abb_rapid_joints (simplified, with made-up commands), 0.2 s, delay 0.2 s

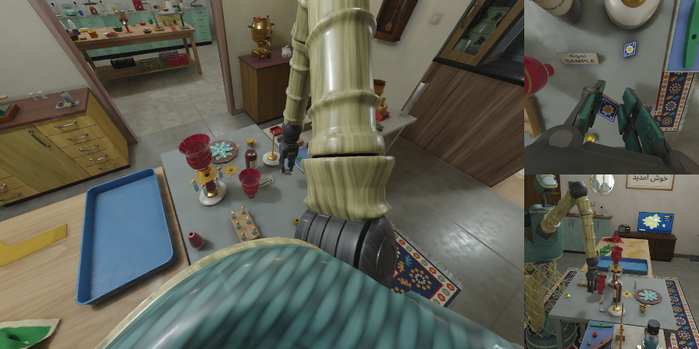R joints 144 31 -36 124 3 -10 -14, 428 -600 156, 0 0 -100, -57 -82 0, 32. Torso joints 831. Base. Head -48 49. Camera 103 -58 817, 44 -48 -76, -74 -67 0
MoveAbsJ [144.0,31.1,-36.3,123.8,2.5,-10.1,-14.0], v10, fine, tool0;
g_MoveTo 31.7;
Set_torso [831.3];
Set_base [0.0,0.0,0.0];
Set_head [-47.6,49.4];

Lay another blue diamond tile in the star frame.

MoveAbsJ [143.7,26.3,-34.0,114.9,4.8,-21.1,-14.7], v300, fine, tool0;
g_MoveTo 22.1;
Set_base [0.1,0.0,0.0];
